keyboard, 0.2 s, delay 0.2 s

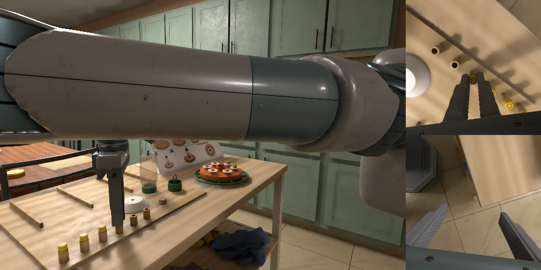R 423 146 1096, -20 97 -11, -46 0 89, 97. L -199 288 535, 0 100 0, 16 0 -99, 15. Base. Camera 1154, 0 17 99, 100 0 0

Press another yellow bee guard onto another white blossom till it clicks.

L> r10 x6
